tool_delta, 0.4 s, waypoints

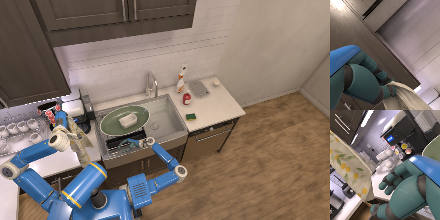R -235 1342 723, -70 9 -70, -71 0 71, 30, tips 15 24 124, 21 69 125, 4 69 125. L -504 915 686, -24 71 66, 24 70 -67, 0, tips 16 -38 124, 22 -53 126, 6 -52 126. Base. Camera 2475, 5 77 64, 100 -7 0

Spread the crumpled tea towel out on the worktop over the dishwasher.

R500499500500500500501t500500500i500500500m500500500 L501500499500500500500t504462479i496528485m499514492 B508431505
